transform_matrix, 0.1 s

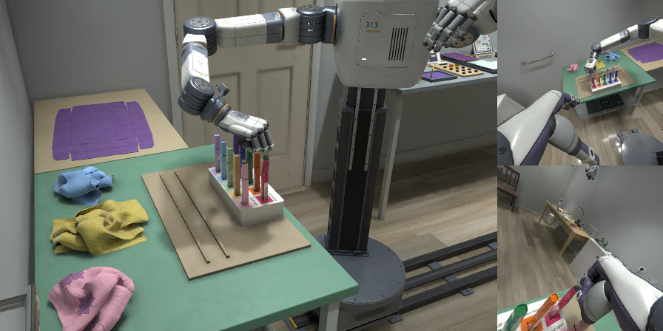R 508 -334 981, 2 35 -94, 28 90 34, 0, tips 21 44 80, 17 49 125, 6 43 74, -10 40 66, -22 39 59. L 399 82 1254, -30 -17 -94, -60 80 5, 96, tips 15 12 123, 21 -106 124, 4 -106 125, -13 -107 122, -28 -104 102. Base. Camera 1503 -285 1456, -89 -8 -45, -9 100 0
right matrix: -0.959 0.282 0.017 0.508 0.270 0.896 0.353 -0.334 0.084 0.343 -0.935 0.981; gripper: 0.000; thumb: 0.021 0.044 0.080; index: 0.017 0.049 0.125; middle: 0.006 0.043 0.074; ring: -0.010 0.040 0.066; little: -0.022 0.039 0.059
left matrix: -0.738 -0.602 -0.305 0.399 -0.581 0.797 -0.166 0.082 0.342 0.055 -0.938 1.254; gripper: 0.096; thumb: 0.015 0.012 0.123; index: 0.021 -0.106 0.124; middle: 0.004 -0.106 0.125; ring: -0.013 -0.107 0.122; little: -0.028 -0.104 0.102
base: 0.000 0.000 0.000

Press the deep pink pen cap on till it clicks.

right matrix: -0.959 0.283 0.006 0.506 0.267 0.899 0.346 -0.341 0.092 0.333 -0.938 0.968; index: 0.016 0.049 0.125; ring: -0.010 0.040 0.067; little: -0.022 0.038 0.060
left matrix: -0.738 -0.602 -0.306 0.401 -0.582 0.797 -0.164 0.079 0.342 0.058 -0.938 1.254
